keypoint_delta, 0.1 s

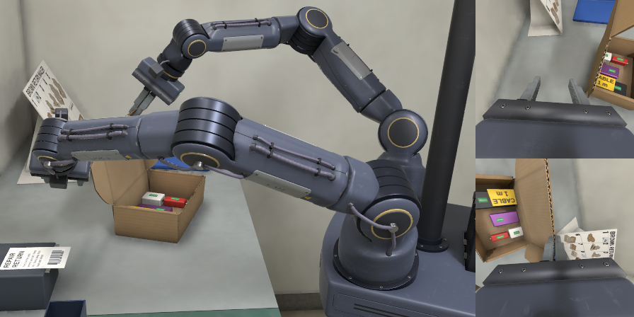R -228 371 1262, -59 80 11, -79 -60 15, 2. L -355 476 1083, -20 64 74, 98 14 15, 57. Base. Camera 632, 1 36 93, 100 -4 0

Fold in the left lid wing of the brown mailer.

R500500500496497501503502499 L522497496507497502507500504 B500500500
